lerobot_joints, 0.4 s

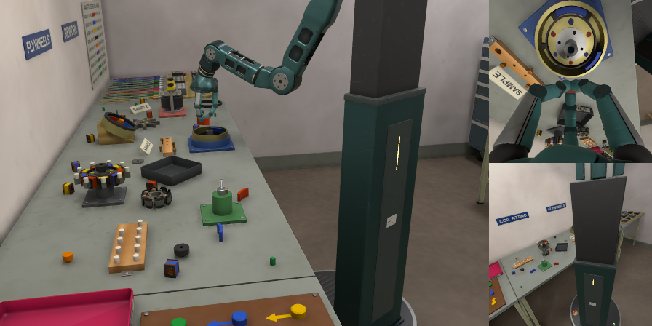R joints -25 20 95 -10 -80 -154, 498 200 900, -7 12 -99, -100 0 7, 4, tips 0 -7 152, 6 4 152, -14 8 152. Torso joints 727. Base. Camera -879 1125 1321, 73 -59 -34, -63 -77 -2
{"j1.pos": -25.2, "j2.pos": 20.3, "j3.pos": 95.0, "j4.pos": -9.7, "j5.pos": -80.2, "j6.pos": -153.5, "grip.pos": 3, "thumb_x.pos": 0.0, "thumb_y.pos": -7.0, "thumb_z.pos": 151.9, "index_x.pos": 6.2, "index_y.pos": 3.6, "index_z.pos": 151.8, "middle_x.pos": -14.1, "middle_y.pos": 8.1, "middle_z.pos": 151.7, "t1.pos": 726.7, "forward.pos": 0.0, "left.pos": 0.0, "turn_left.pos": 0.0}

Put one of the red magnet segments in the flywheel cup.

{"j1.pos": -25.0, "j2.pos": 19.0, "j3.pos": 92.3, "j4.pos": -9.7, "j5.pos": -76.0, "j6.pos": -152.9, "grip.pos": 0, "thumb_x.pos": 0.0, "thumb_y.pos": 0.4, "thumb_z.pos": 148.2, "index_x.pos": -3.9, "index_y.pos": -1.9, "index_z.pos": 145.3, "middle_x.pos": -3.7, "middle_y.pos": 2.1, "middle_z.pos": 146.5, "t1.pos": 726.7, "forward.pos": -0.2, "left.pos": 0.0, "turn_left.pos": 0.0}
